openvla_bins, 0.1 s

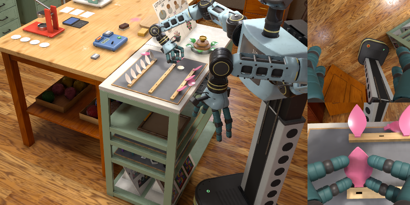R 150 -226 2022, 63 76 16, -44 52 -73, 22, tips 19 -20 109, 19 19 109, -19 18 108, -19 -18 108. L 182 66 1156, -3 81 59, -48 -53 70, 112, tips 19 66 131, 19 -66 131, -19 -66 131, -19 66 131. Base. Camera 1918, 3 -81 -59

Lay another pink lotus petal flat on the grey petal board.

125 128 130 129 127 129 17 128 128 128 128 128 128 128 128 128 128 128 128 128 128 128 128 128 128 255 128 128 128 128 128 128 128 128 128 128 128 128 128 128 128
